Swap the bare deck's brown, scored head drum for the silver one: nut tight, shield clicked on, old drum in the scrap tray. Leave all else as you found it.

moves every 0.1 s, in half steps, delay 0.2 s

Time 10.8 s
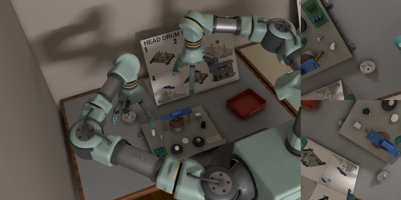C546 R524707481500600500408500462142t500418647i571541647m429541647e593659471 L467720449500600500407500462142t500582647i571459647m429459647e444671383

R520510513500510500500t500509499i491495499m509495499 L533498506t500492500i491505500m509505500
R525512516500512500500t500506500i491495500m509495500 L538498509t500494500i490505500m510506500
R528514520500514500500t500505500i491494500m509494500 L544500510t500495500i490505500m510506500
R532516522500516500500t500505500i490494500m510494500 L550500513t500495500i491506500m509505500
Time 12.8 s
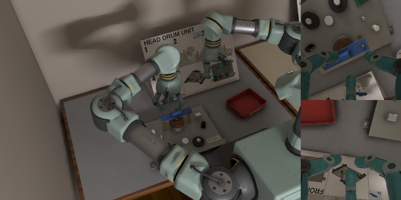C546 R545721498500600499400500503020t500476644i513507643m487507643e612670480 L501722459500600500406500466046t500532647i527485647m473485647e457667405

R517508511500510500500 L519498503
R514506508
R511504506500506500500
R508502502
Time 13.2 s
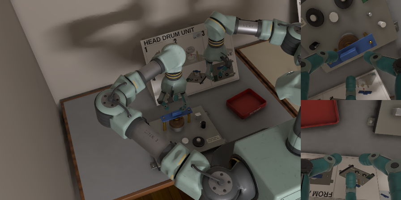C546 R548723501500600499400500510034t500474646i521512646m479512646e615671480 L505722460500600500406500466048t500532647i528484647m473484646e459666407

hold
hold
hold
hold
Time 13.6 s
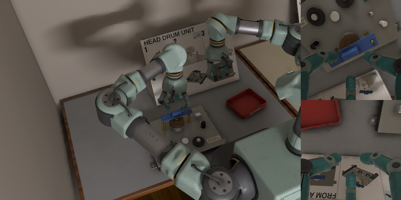C546 R549724502500600499401501512036t500474646i522513647m478513647e616672481 L506722460500600500406500466048t500532647i528484647m473484646e459666408

hold
hold
R502494496 L502498496
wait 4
L501516503
